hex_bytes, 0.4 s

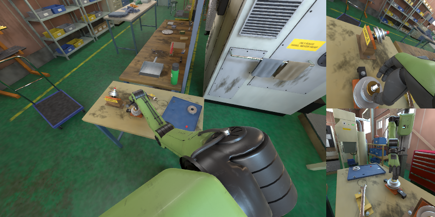R -214 663 511, 0 100 0, -59 0 81, 37, tips 15 21 124, 24 74 126, 7 73 126, -10 43 56. Base. Head -32 54. Camera 1614, 0 81 59, 100 0 0

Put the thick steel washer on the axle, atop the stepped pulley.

7FA7FB75780080080046F7FF7428008008A68008008B48008017D9871800800800800800
